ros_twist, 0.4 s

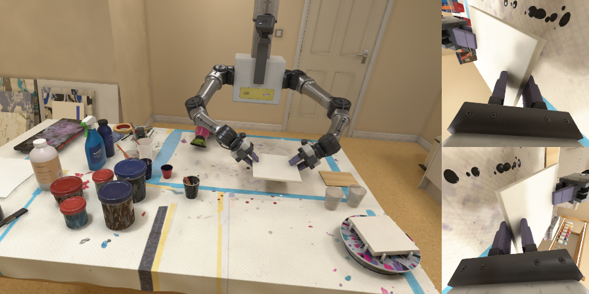R 675 -31 100, 5 76 -64, 1 64 77, 20. L 686 149 98, 10 -77 -64, 1 64 -77, 30. Base. Camera 1722 -151 725, -88 -3 -48, -6 100 5

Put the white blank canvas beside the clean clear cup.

right_twist: {linear: {x: 0.054, y: -0.069, z: -0.034}, angular: {x: 0.00, y: 0.00, z: 0.00}}
right_gripper: {position: 0.019}
left_twist: {linear: {x: 0.055, y: -0.072, z: -0.034}, angular: {x: 0.00, y: 0.00, z: 0.00}}
left_gripper: {position: 0.029}
cmd_vel: {linear: {x: 0.000, y: 0.000}, angular: {z: 0.000}}
